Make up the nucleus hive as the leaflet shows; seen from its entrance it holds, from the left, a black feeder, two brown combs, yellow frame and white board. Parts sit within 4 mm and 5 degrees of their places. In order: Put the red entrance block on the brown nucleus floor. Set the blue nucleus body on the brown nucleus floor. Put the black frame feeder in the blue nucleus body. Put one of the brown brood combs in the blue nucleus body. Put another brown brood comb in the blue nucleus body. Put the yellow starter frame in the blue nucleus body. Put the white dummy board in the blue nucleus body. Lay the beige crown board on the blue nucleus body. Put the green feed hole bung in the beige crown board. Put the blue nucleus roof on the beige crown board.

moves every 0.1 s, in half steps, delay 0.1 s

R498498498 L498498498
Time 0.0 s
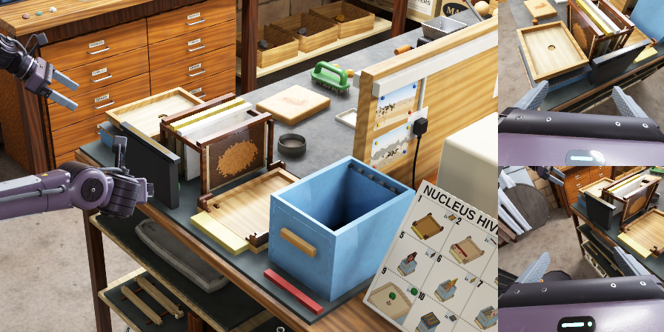C532 R437712561481551584598507518110e377663464 L391730692578562512517497402110e270718686

R498494498 L498494498
R498486500e502486500 L498486500e500488500
R498472500e504472500 L496474500e500474498
R498460498e504462500 L496460500e500462500
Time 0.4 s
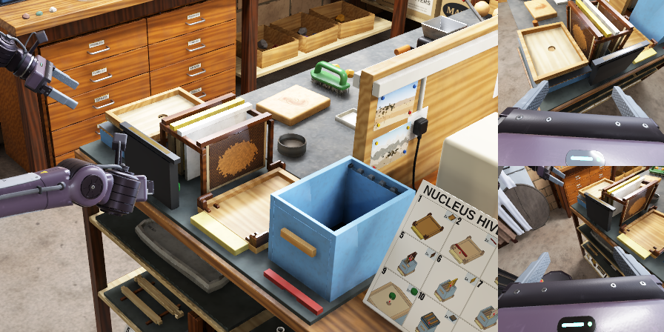C532 R437708561481551584598507518110e377660464 L391726693578562512517497402110e271715686

R496452498e502460500 L498450498e504456504
R496446498e500458500 L498446498e505452506
R498450500e502458500 L498452498e502456504
R498458500e504460500 L498458498e502460502
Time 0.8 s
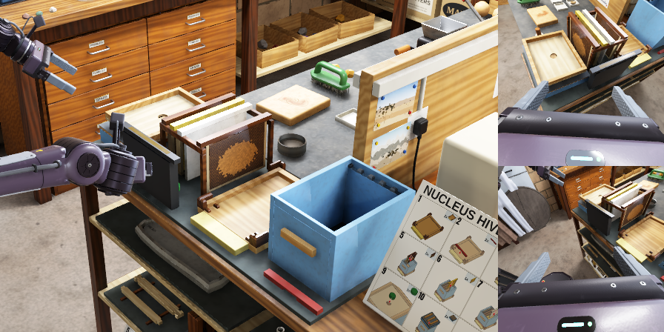C532 R437697561481551584598507518110e376651464 L391715692578562512517497401110e271705686

R498460500e504460500 L498460500e502460500
R498458498e502458500 L498458500e500460500
R498458498e502458500 L496458500e500460500
R498460498e504460500 L496460498e500462500
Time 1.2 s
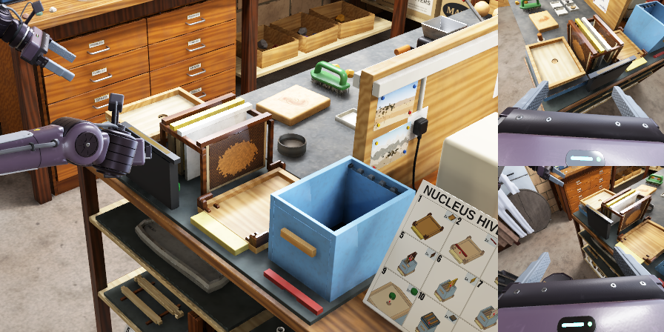C532 R437688561481551584598507518110e376642464 L391706692577562512517497402110e271696686

R496460498e504460500 L498460498e502460500
R498456500e504458500 L498456498e502458500
R498458500e504456500 L498456500e500458500
R498460498e504456502 L498460500e500460498
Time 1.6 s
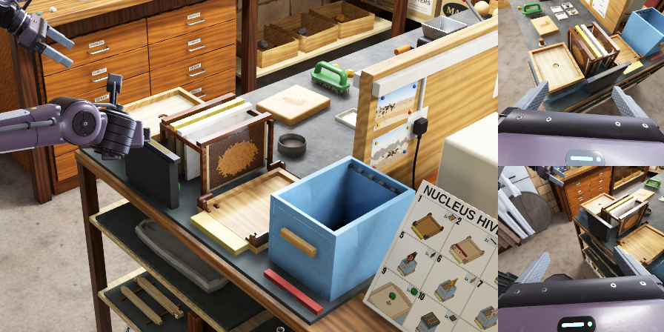C532 R437678561481551584598507518110e376632464 L391696692578562512517497402110e271686686

R496466498e504456502 L496468500e498464496
R496478498e504470502 L496478498e498474496
Re504488500
hold
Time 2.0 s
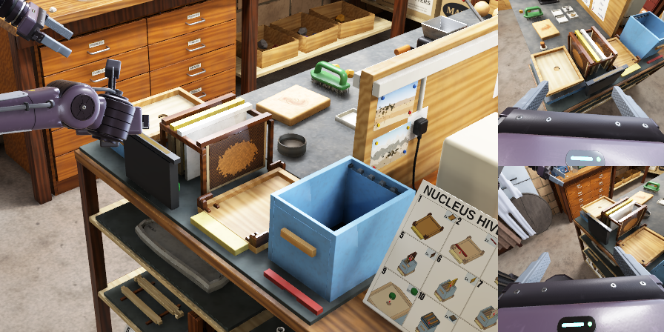C532 R437675561481551584598507518110e377626464 L391693692577562512517497401110e270681685

hold
hold
hold
hold
B503495500
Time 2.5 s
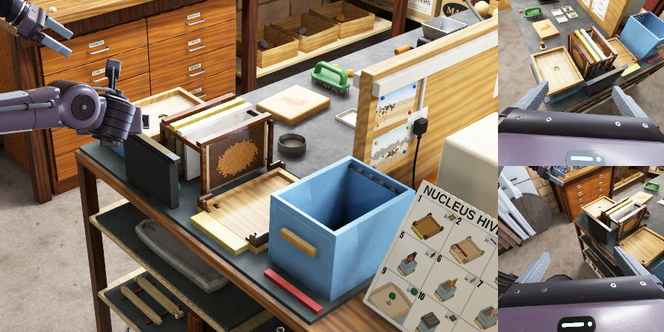C532 R437675561481551584598507518110e377626464 L391693692577562512517497402110e270681685

R498498500 B508487501
R504500498 B513478503
B517470503
B522463503
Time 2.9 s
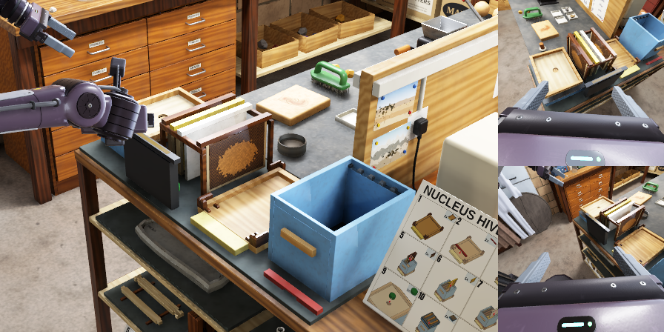C532 R443674559481552583598506519110e387626460 L396693691578562512518497402110e279681681

B526456504
B529451505
B531447506
B533445506
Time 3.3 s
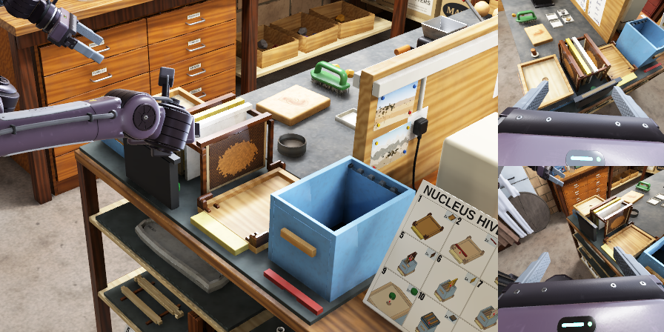C532 R466675551479551583598507520110e411626452 L418693682577562513519497402110e300681672

B534443506
B534442505
B534442505
B533445505
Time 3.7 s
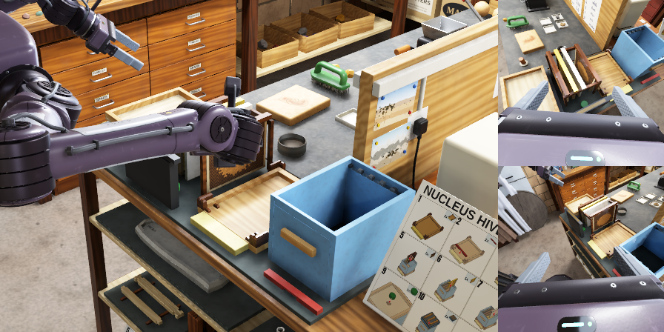C532 R494675543478551583597507522110e440626443 L443693673577562514521497402110e326681660

B531448505
B528453505
B525458505
B521465504
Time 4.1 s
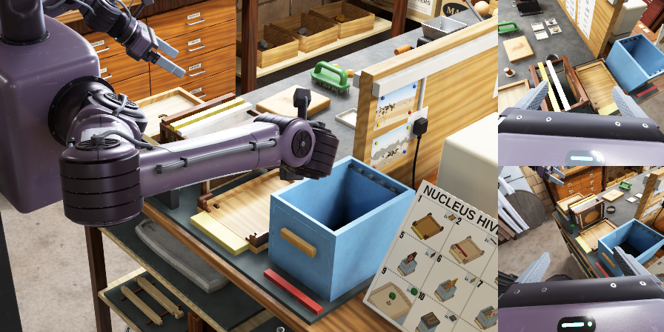C532 R519675535477551583597507523110e465626435 L466693665577562516522498403110e347681651

B516472503
B511481502
B506489501
hold
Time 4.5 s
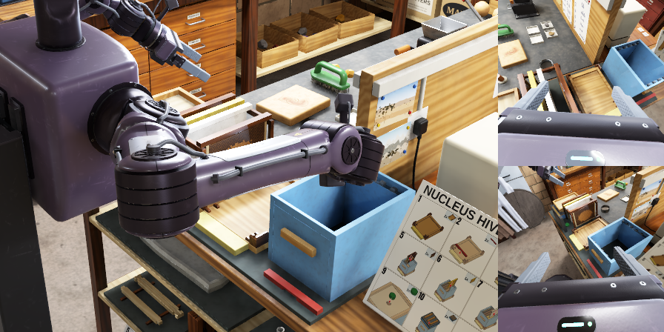C532 R531675532476551582597507524110e475626432 L477693661576562516523498403110e356681647

hold
hold
hold
hold
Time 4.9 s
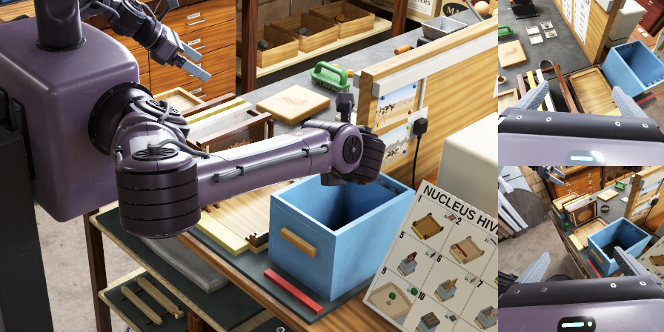C532 R529674533476551582597507524110e476626432 L476693661577562516523497403110e356681647

hold
hold
hold
hold
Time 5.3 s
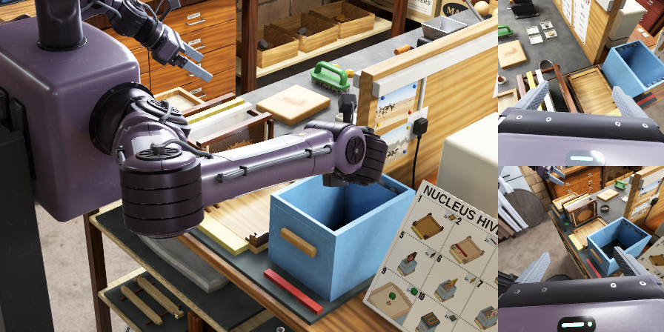C532 R531675532476551582597507524110e476626432 L477693661577562516523497403110e357681647

hold
R494514501498498498460
R492536501494496497460
R488566499489492493460
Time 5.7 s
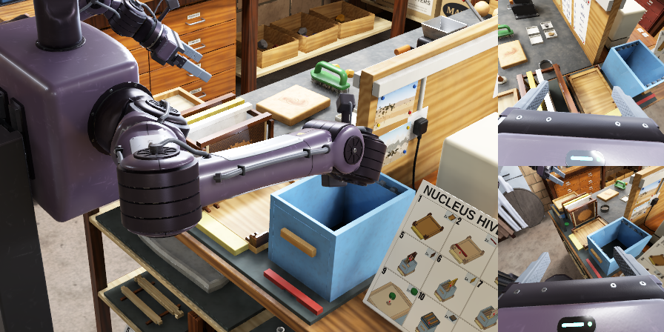C532 R530677532476553581597506525110e477625433 L476693661577562516523497403110e357681647

R482588500487488489500
R478602502485486489471
R480606504483486488500
R485606512483486488500
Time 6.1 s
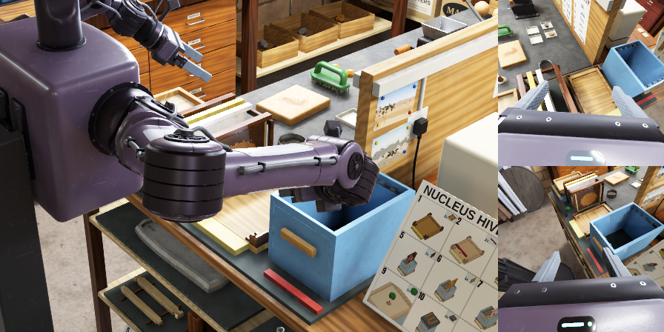C532 R526697533472562573594503533066e488622437 L477693661577562516523497403110e357681647

R490604517483486488500e578540520
R494604525483486488500
R499602532481486488500
R504600538481486488500
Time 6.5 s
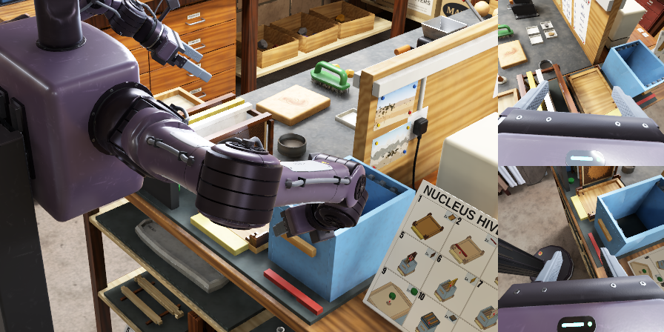C532 R525721538471574561590499544066e506634442 L477693661577562516523497403110e356681647

R504598540482486486500
R504598542482486486500
R504596542482486486500
R504596542483486488500
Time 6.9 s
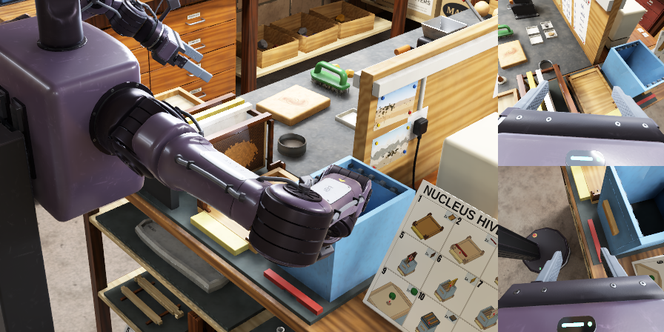C532 R527743547472583548584498554066e519658452 L477693661577562516523497403110e356681647

R506596542483486488500
R506594540483486488500
R506586538485488487500
R503564528489492489500
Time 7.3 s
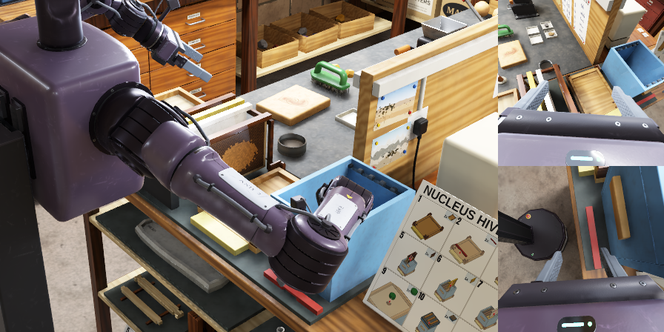C532 R528764556475591533578498563066e525678468 L477693661577562516523497403110e356681647

R502538516491494493500e510522541
R500516504
hold
hold
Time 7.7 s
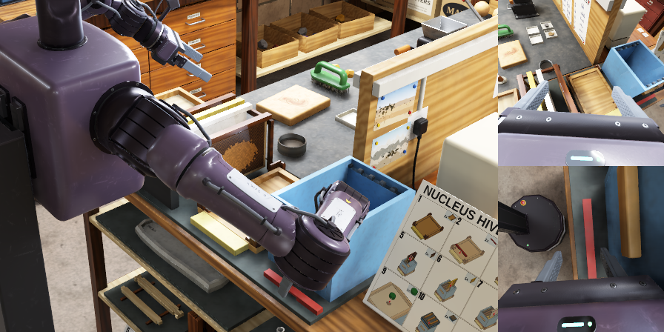C532 R529772560478593528575498566066e526680473 L477693661577562516523497403110e356680647

hold
hold
hold
hold
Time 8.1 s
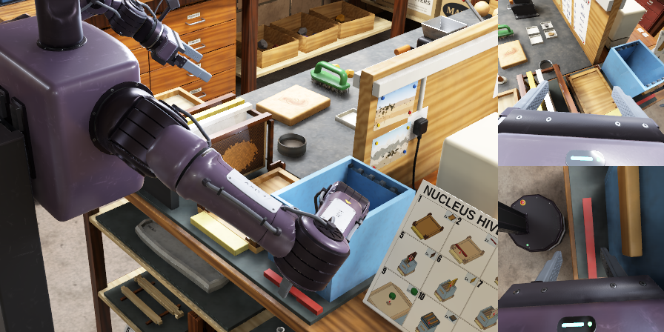C532 R529772560478593528575498566066e526680473 L477693661577562516523497403110e356680647

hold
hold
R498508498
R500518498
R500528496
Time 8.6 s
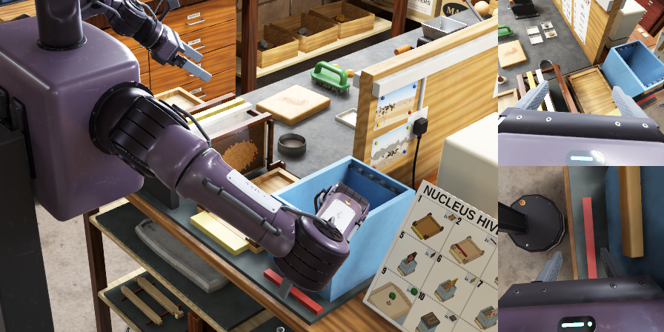C532 R529775560478593528575498566066e526681474 L477693661577562516523497403110e356680647

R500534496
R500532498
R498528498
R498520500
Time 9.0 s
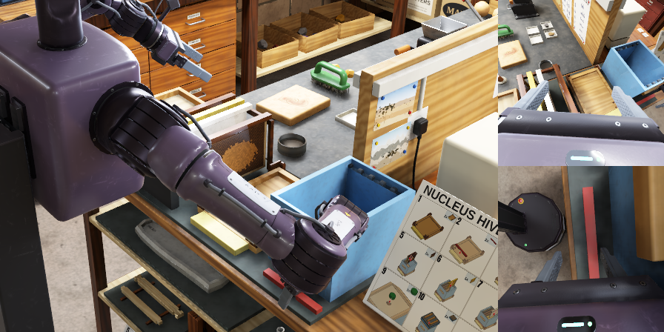C532 R529781560477593528575498566066e525684476 L477693661577562516523497403110e356680647

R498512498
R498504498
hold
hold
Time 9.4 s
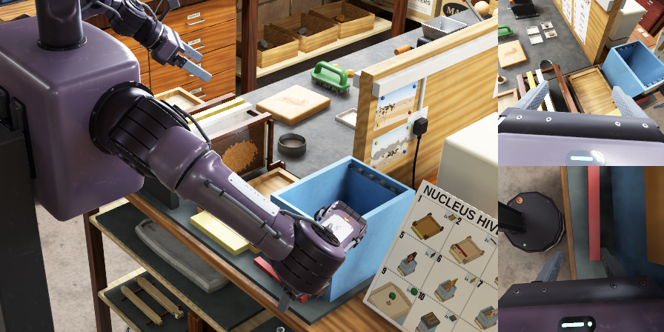C532 R529783559478593528575498566066e525685476 L477693661577562516523497403110e356680647

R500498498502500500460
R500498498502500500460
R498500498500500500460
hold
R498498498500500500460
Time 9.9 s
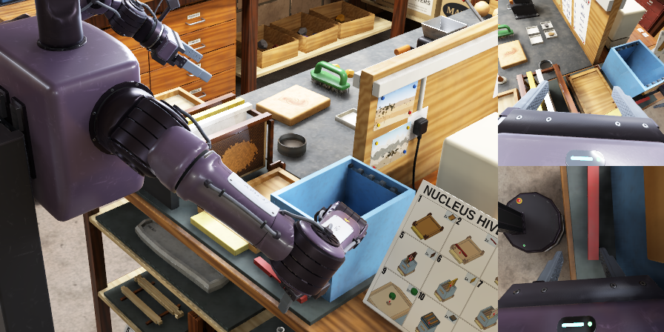C532 R529783559478593528575498566040e525685476 L477693661577562516523497403110e356680647

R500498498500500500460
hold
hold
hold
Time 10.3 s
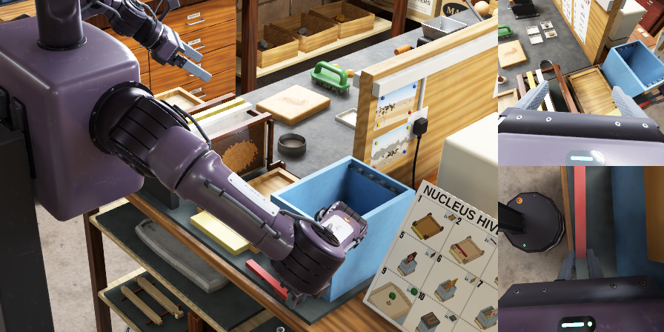C532 R529783559477593528575498566017e525685476 L477693661577562516523497403110e356680647

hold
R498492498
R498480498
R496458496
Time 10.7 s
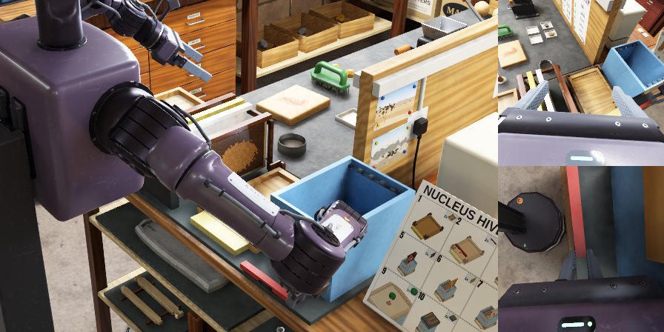C532 R529781559478593528575498566017e525684475 L477693661577562516523497403110e356680647

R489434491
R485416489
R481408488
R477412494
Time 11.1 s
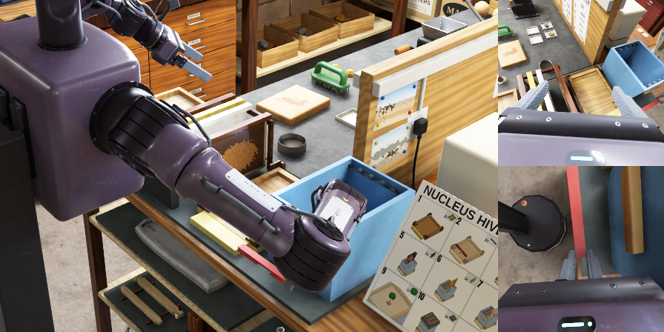C532 R526764557478593528575498566017e526676469 L477693661577562516523497403110e356680647

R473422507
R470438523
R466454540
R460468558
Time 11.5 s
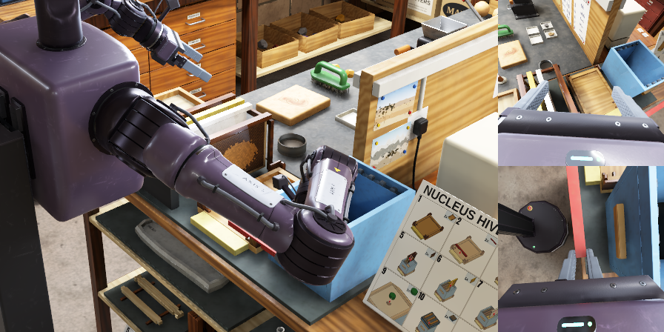C532 R520750562478593528575498566017e527674470 L477693661577562516523497403110e356680647

R457482575
R454492583e521526588
R453498589498500502500e524510598
R453498591e518504601
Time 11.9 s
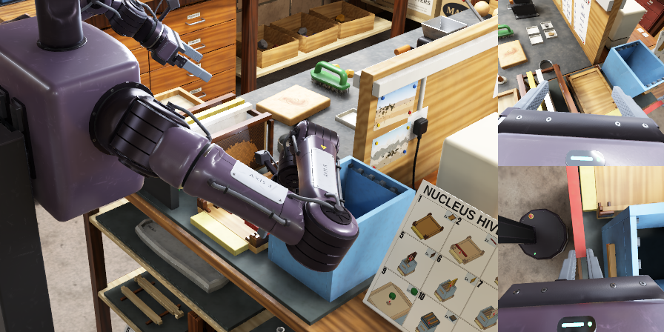C532 R511748580477593527575499566017e532679488 L477693661577562516523497403110e356681647

R453498589e508508600
R453498587e504500600
R455500587e498496599
R460506582
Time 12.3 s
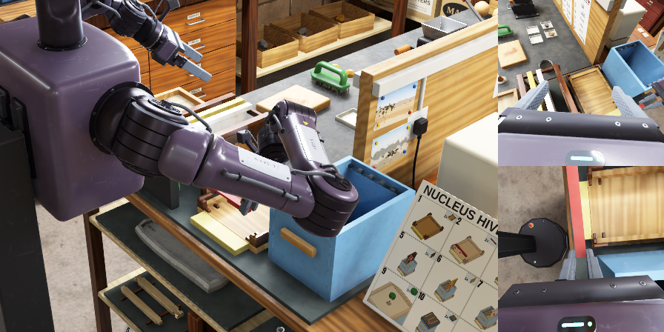C532 R500748603477593527575500566017e533679510 L477693661577562516523497403110e356681647

R467518574
R478534563
R491548553
R502560540
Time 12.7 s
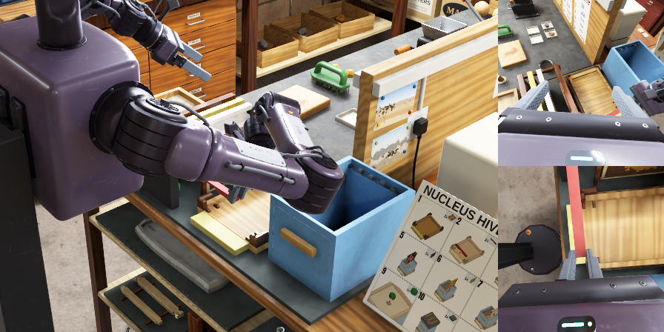C532 R496755616477593527575500566017e528682525 L476693662577562516523497403110e356680647

R511570529
R514564519
R511546509
R506526501
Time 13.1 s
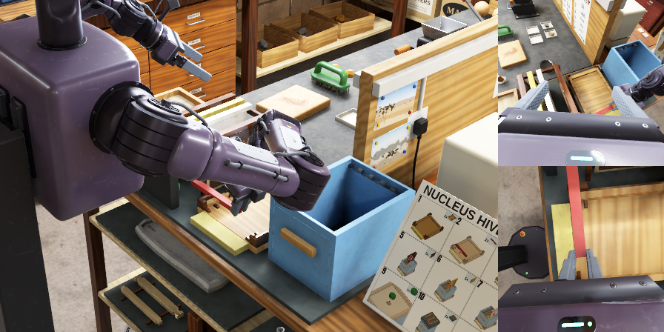C532 R498769621476593527575500566017e524686531 L477693661577562516523497403110e356680647

R502510498
hold
hold
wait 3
R501498494
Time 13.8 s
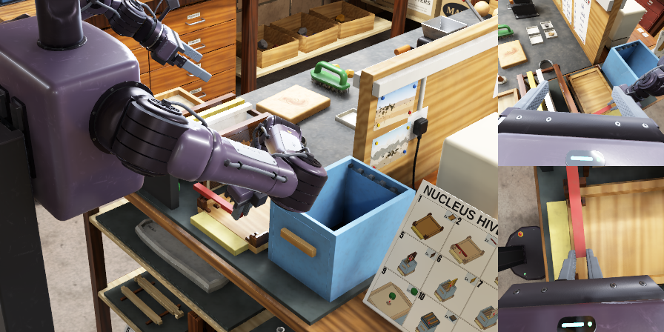C532 R498770622477593527575500566017e523686531 L477693661577562516523497403110e356681647

hold
R500498496
hold
hold
R495498492
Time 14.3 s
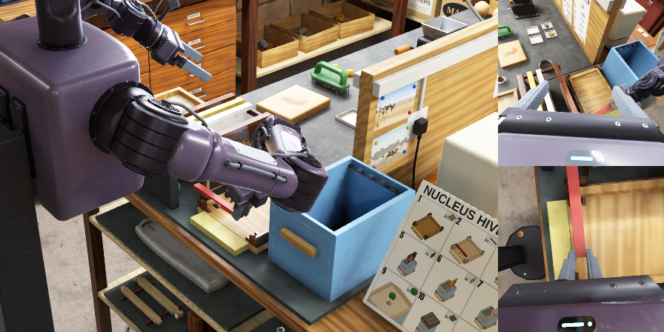C532 R499770621477593527575500566017e523686531 L477693661577562516523497403110e356681647

R488496485
R479498474
R470498467
R468502465498502502500
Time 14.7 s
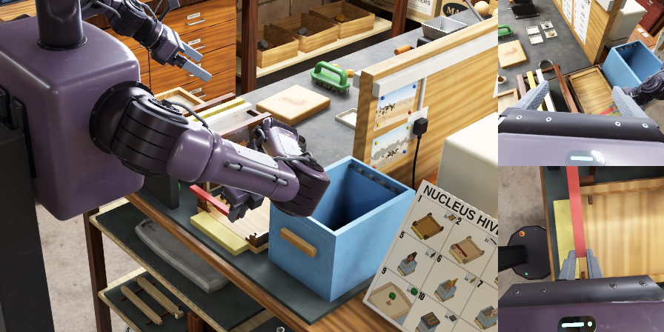C532 R494770617477593528575499566017e524687526 L477693661577562516523497403110e356681647

R473506469
R484518478
R493528487
R497528492
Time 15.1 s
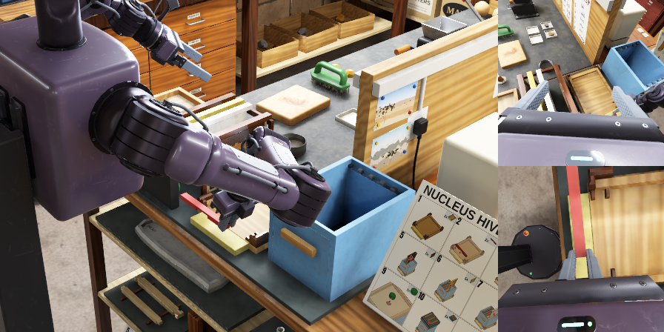C532 R490774612476593527576501565017e524690523 L476693661577562516523497403110e356681647

R500524496
R500516496
R500508496500500500516
hold
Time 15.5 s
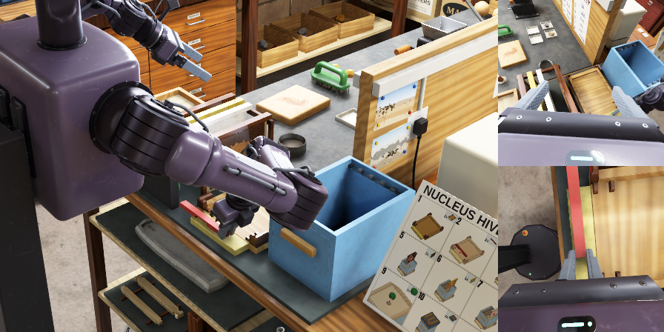C532 R490778612476593527576501565017e523691524 L476693661577562516523497403110e356681647

R500500498
hold
hold
hold
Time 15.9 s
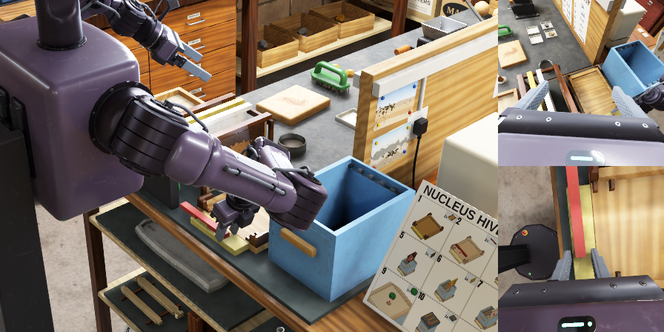C532 R490778612476593527576501565033e523691524 L477693661577562516523497403110e356681647

R498498498
R494498501
R489498507
R482498518
R475498529502498498500
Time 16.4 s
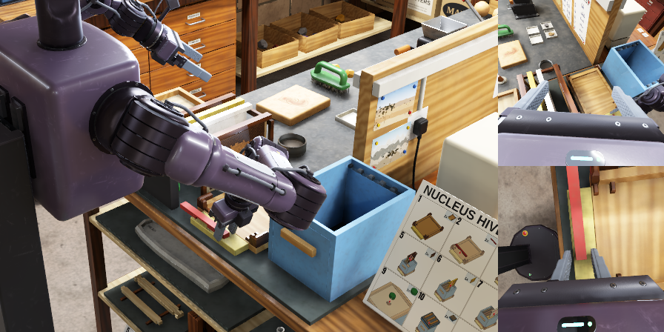C532 R488778615476593527576501565033e522691526 L477693661577562516523497403110e356681647

R469498531
R469498529500498500500
R478498520
R487498511
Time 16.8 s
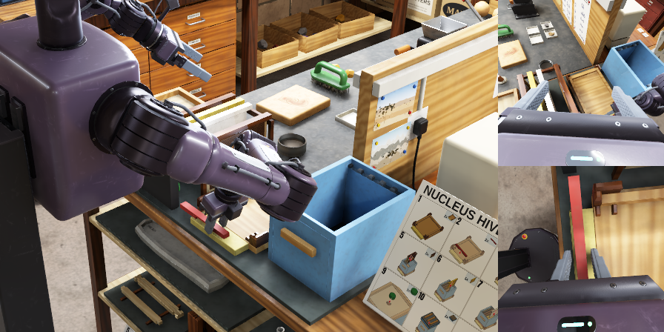C532 R482778621476593526575500566033e518692533 L476693662577562516523497403110e356680647

R494498503
hold
hold
hold
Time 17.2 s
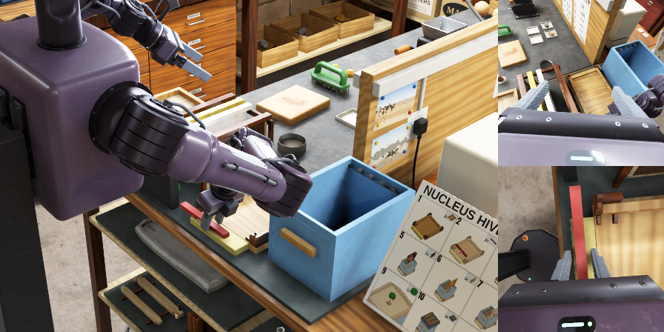C532 R481778622476593526575500566033e517692534 L477693661577562516523497403110e356681647

R500498498500500500467
hold
hold
hold
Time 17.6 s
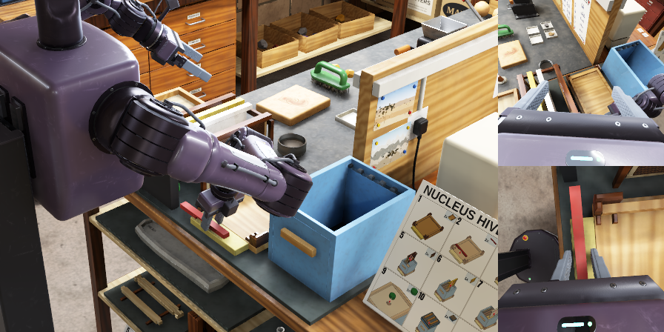C532 R481778622476593526575500566018e517692534 L476693661577562516523497403110e356681647

hold
hold
hold
R501494494
R505488491
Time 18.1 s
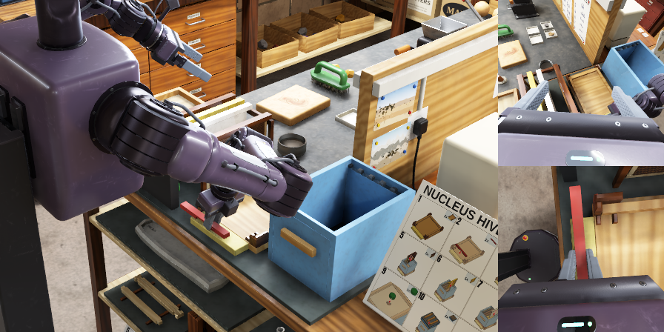C532 R481778622476593526575500566017e517692534 L476693661577562516523497403110e356681647

R513478487
R516470482
R522468482
R526470483
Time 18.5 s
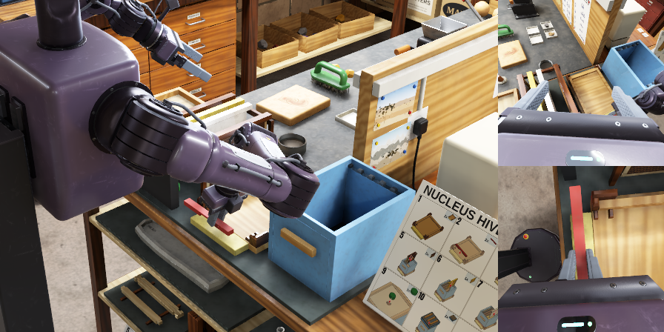C532 R485772619476593527575500566017e521689531 L477693661577562516523497403110e356681647

R533478493
R540488502
R543496510
R541502512
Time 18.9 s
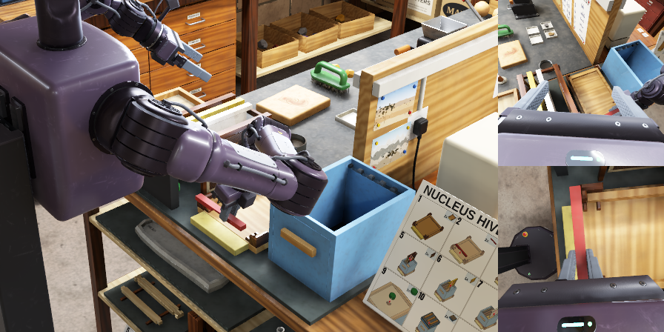C532 R494770619476593526575501566017e523687530 L477693661577562516523497403110e356681647

R531502509
R521500504
hold
R502498498
